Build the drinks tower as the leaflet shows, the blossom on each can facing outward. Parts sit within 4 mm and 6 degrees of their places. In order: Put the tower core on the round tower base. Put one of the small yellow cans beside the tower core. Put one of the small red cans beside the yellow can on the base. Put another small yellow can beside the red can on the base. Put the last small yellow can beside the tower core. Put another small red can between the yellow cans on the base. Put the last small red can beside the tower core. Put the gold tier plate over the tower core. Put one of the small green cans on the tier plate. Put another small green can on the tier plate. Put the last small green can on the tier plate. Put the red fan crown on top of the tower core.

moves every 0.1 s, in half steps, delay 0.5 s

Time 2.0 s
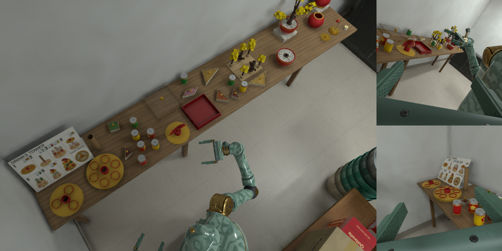C565 R533899388401507487486484598110e613935340 L472898272541507591588470463110e460920154

hold
R496500501498502498500
R486502504493504495500
R467506509492508489500
R442512516494512483500
R422516523497516478500
R415518526496520474500
R413518526496522472500
R412516524496520474500
R412516524494520475500
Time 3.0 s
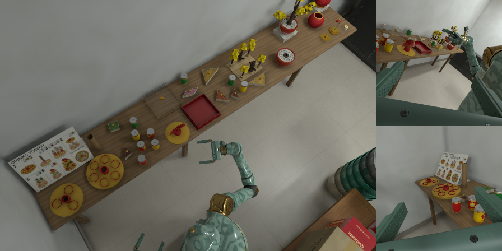C565 R528900389401512491490489599110e613934341 L472898272541507591588470463110e460920154

R412516524494522475500
R418516523495522476500
R426514520493520479500
R446510516492516485500
R467504511491512491500
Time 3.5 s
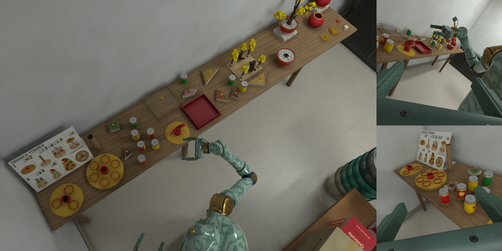C565 R505905396407536506504493600110e610923357 L472898272541507591588470463110e460920154

R486502504494508497500
R496500501498504498500
hold
R500498500500500500500
hold
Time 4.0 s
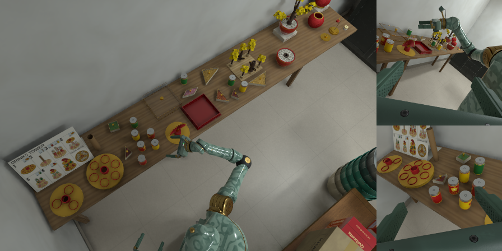C565 R486909401417553518520498598110e599905376 L472898272541507591588470463110e460920154

B501499498
B503497494
B506494489
B509491484
B511488478
B514485472
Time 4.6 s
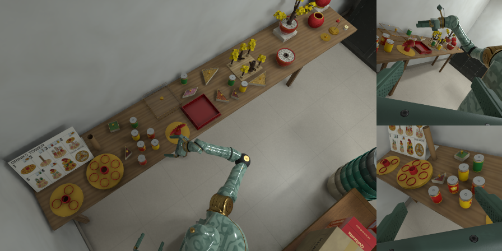C565 R485909402418554519523500597110e597903378 L472898272541507591588470463110e460920154

B516483467
B519480463
B521477459
B523475454
B525473450
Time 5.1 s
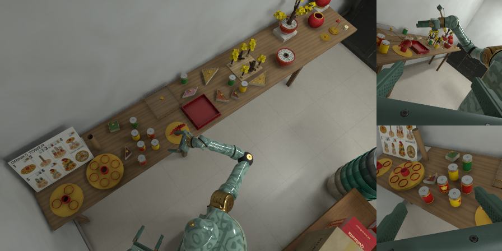C565 R491909410419554523528500596110e602903381 L472898280545506589586470459110e454920164

B527471447
B527470445
B529468442
B530467439
B530466438
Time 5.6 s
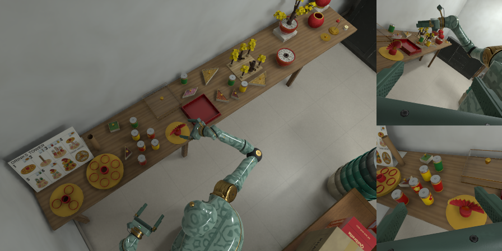C565 R513909435424554536543500590110e616903387 L473898310559507580578470445110e438920194

B530466438
B531465438
B531465438
B530466439
L502498498 B530467440
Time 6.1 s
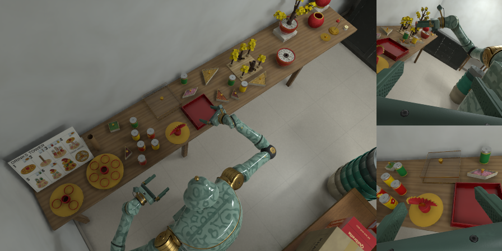C565 R548909462434555552562500579110e638903393 L482898349575507566564470429110e423920242

B530467440
B528469443
B527470445
B525472449
B524474452
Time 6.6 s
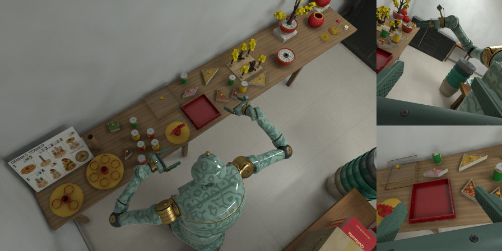C565 R591909481448555566578500562110e663903393 L501898387588507546546470417110e419920297

B522477457
B520479461
R500498498 B517481466
B515484470
B513487475
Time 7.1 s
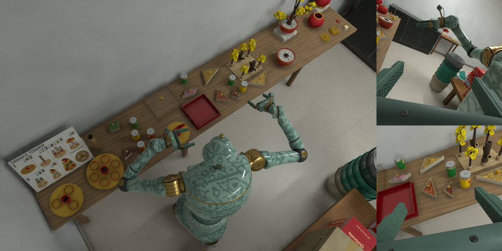C565 R633909490462554575589500545110e685903389 L525898416596507527528470409110e426920346

B510490481
B507492486
B504495492
hold
hold
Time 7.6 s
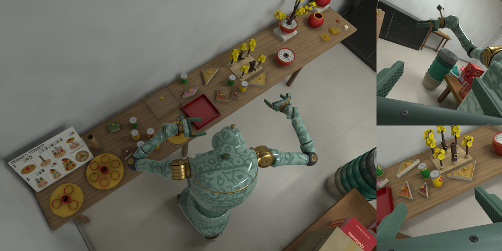C565 R660909490473554579595500533110e698903383 L543898432599507514516470406110e436920378

hold
L498500502
L493500511500496502500
L480502527502490502500e499504490
L464506543504484501500e500510484
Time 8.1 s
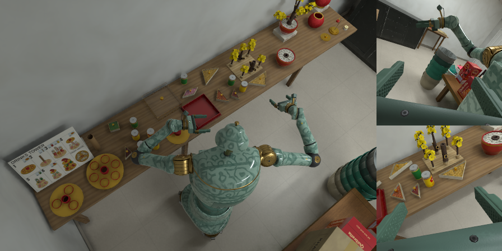C565 R667909490475554580596500529110e703903381 L548898436599507511512470405110e441920387

L448508560503478504500e499510480
L429512572503470508500e498510474
L407516584503464510500e498510468
L383520589501458510500e497510462
L359524588500454512500e496508458
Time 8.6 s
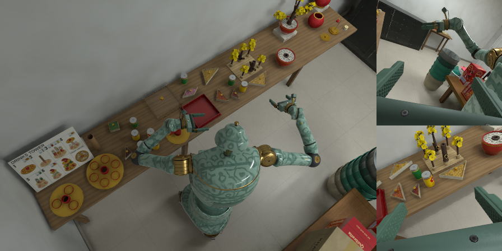C565 R667909490475554580596500529110e703903381 L545898440598507516517471406110e440920386

L332530582498450514500e495506452
L310534569494446515500e495504448
L289538549492442515500e495500446
L268540528488438518500e496496442
L258538501486438518500e496492444
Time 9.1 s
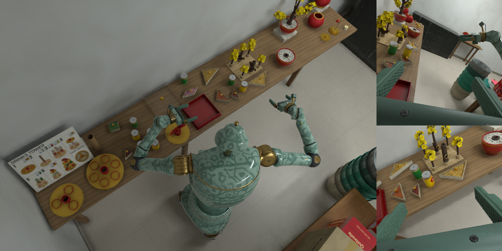C565 R667909490475554580596500529110e703903381 L521903462588514546548476415110e440923379

L252534472484438516500e496488444
L258530445482438517500e496484444
L267522421480440515500e497480448
L280516401480442513500
L305508388481446511500
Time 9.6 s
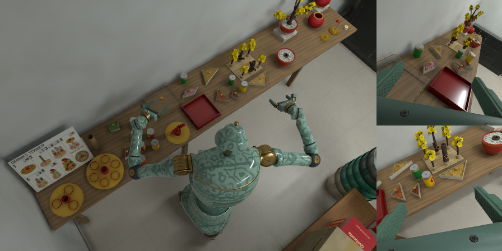C565 R667909490475554580596500529110e703903381 L466912476551529581586481452110e439923365

L326500381483450510500
L352494381485454508500
L375490386485458506500
L399488397488466504500
L421488412490472503500
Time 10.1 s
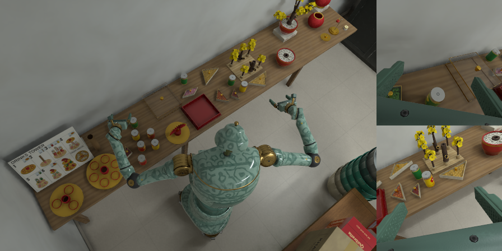C565 R667909490475554580596500529110e703903381 L409919460505545589599489500110e438919351

L444490431492478503500e499482480
L461492453494484503500
L478494473
hold
L500500498500498500500
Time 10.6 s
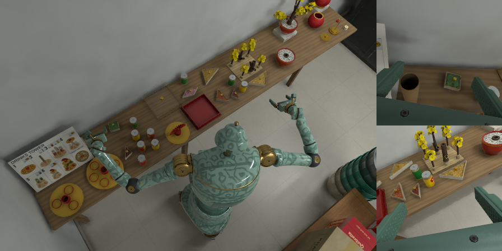C565 R667909490475554580596500529110e703903381 L369917428467555576591497541110e438914342

hold
hold
hold
hold
hold
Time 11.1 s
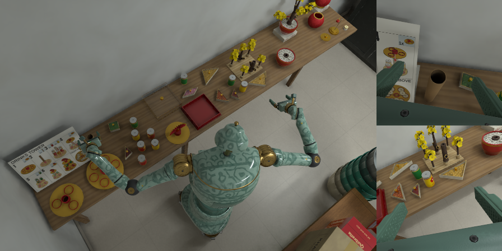C565 R667909490475554580596500529110e703903381 L362915419460557571587500549110e438911339

hold
L497520510500500500460
L495544519500500500460
L491560523500500500472
L489566526
L489568526
L491568523
L492564517
L494554513
